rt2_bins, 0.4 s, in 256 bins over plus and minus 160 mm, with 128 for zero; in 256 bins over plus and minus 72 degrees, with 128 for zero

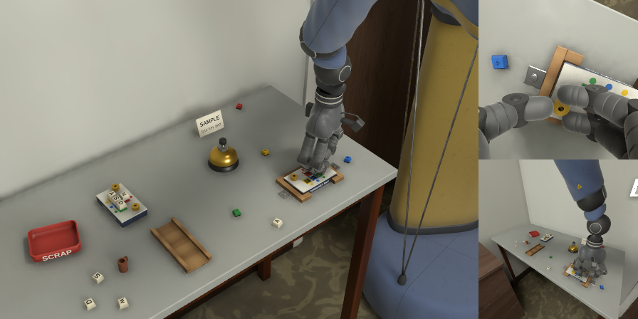R 250 -540 24, -1 0 -100, 77 -64 -1, 5, tips 0 -16 158, 15 8 159, -15 15 160. Camera 1293 -825 919, -77 7 -64, 9 100 0

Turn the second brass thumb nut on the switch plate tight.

0 127 126 128 128 127 200 228 128 127 129 128 136 129 128 128 128
